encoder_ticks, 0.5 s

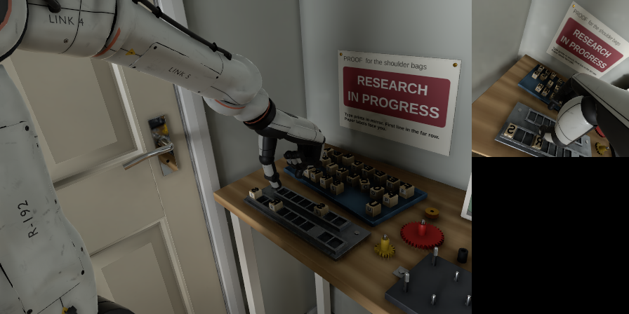R joints 8 -2 124 -37 31 45, 583 -99 74, 4 8 -100, 80 -60 -1, 24, tips 21 34 177, 22 99 178, 9 61 105, -14 57 94, -30 55 84. Torso joints 421. Camera -93 -308 494, 80 39 -45, 36 -92 -15
2143,2025,3457,1628,2397,2560,24,21,34,177,22,99,178,9,61,105,-14,57,94,-30,55,84,421

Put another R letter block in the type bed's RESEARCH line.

2137,2223,3226,1521,2504,2598,24,21,34,177,21,98,178,9,62,106,-14,57,94,-30,55,84,421
